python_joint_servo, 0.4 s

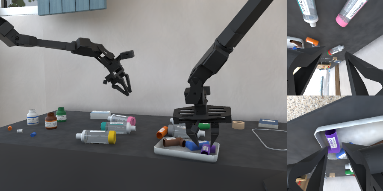R joints 55 5 133 -35 41 85, 301 -262 846, 38 -12 -92, 8 99 -10, 32. L joints 35 43 51 25 58 -62, 545 38 958, 19 -57 -80, 98 7 18, 44. Camera -369 -242 1060, 97 23 -12, 23 -97 1
right.servo_j([0.957, 0.080, 2.322, -0.618, 0.713, 1.482])
right.gripper.move(0.032)
left.servo_j([0.616, 0.748, 0.884, 0.430, 1.014, -1.082])
left.gripper.move(0.044)

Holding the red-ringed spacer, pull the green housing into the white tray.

right.servo_j([0.805, 0.113, 2.072, -0.458, 0.785, 0.895])
right.gripper.move(0.048)
left.servo_j([0.616, 0.765, 0.884, 0.442, 0.993, -1.095])
